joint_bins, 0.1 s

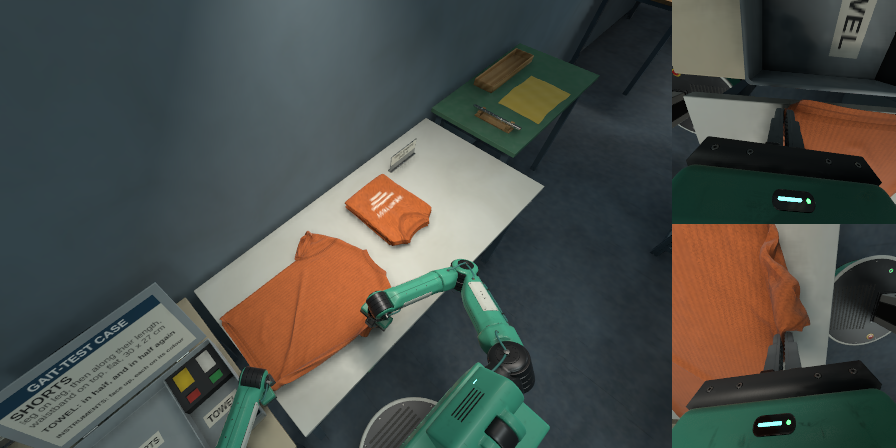R joints 58 38 -64 122 -113 106 159, 477 -140 902, 7 -1 -100, -99 -11 -7, 4. L joints 94 54 -111 105 -93 73 137, 566 305 868, 1 1 -100, 100 -7 1, 4. Torso joints 616. Base. Camera 195 235 2240, 44 -35 -82, -67 -74 -4

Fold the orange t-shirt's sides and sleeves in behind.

138 128 123 122 138 126 124 14 129 127 129 126 130 129 126 0 127 128 128 128
